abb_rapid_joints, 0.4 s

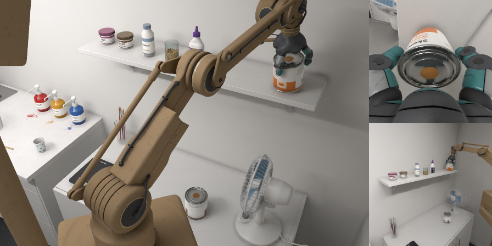R joints 59 55 79 0 76 0, 431 -670 785, 12 -21 -97, 50 -83 24, 100, tips 0 -62 119, 51 30 120, -52 30 120. Torso joints 588. Camera -518 -15 1328, 77 -21 -60, -28 -96 -2
MoveAbsJ [59.1,54.7,79.2,-0.1,76.2,-0.1], vmax, fine, tool0;
g_MoveTo 100.3;
Set_thumb [0.0,-62.1,119.1];
Set_index [51.2,29.5,119.6];
Set_middle [-52.3,30.2,119.7];
Set_torso [587.6];

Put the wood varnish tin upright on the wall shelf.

MoveAbsJ [59.1,55.0,79.4,-0.1,74.9,-0.1], vmax, fine, tool0;
g_MoveTo 86.4;
Set_thumb [0.0,-53.4,120.2];
Set_index [39.7,25.1,119.7];
Set_middle [-41.9,22.2,119.7];
